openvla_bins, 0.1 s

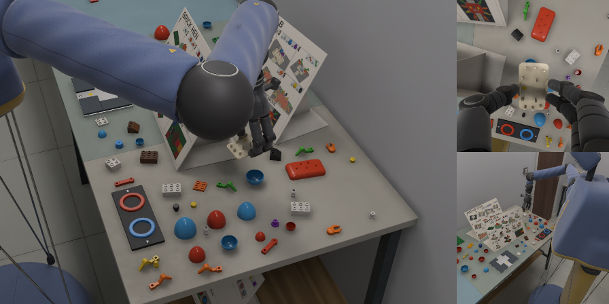R 51 -32 1580, 0 71 71, 53 60 -60, 53, tips 0 -38 176, 15 37 178, -15 37 178. Base. Camera 1999, 1 -75 -66

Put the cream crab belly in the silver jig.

106 121 125 132 117 119 63 128 128 128 128 128 128 128 128 128 128 128 128
